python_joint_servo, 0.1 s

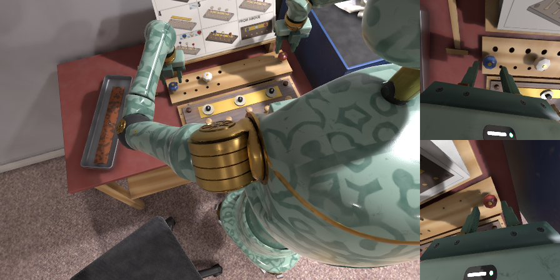R joints 98 15 -126 74 -95 67 -138, 530 -118 84, 0 1 -100, -10 -99 -1, 48. L joints 43 38 -36 88 94 -125 65, 495 315 83, 0 1 -100, -10 -100 0, 47. Torso joints 368. Base. Camera -84 284 865, 38 -6 -92, -22 -98 -3
right.servo_j([1.706, 0.270, -2.191, 1.299, -1.662, 1.163, -2.405])
right.gripper.move(0.048)
left.servo_j([0.750, 0.667, -0.631, 1.532, 1.639, -2.185, 1.129])
left.gripper.move(0.047)
torso.move(0.368)
base.move(0.000, 0.000, 0.000)

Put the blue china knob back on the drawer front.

right.servo_j([1.670, 0.262, -2.195, 1.274, -1.672, 1.139, -2.401])
left.servo_j([0.728, 0.648, -0.626, 1.498, 1.578, -2.133, 1.077])
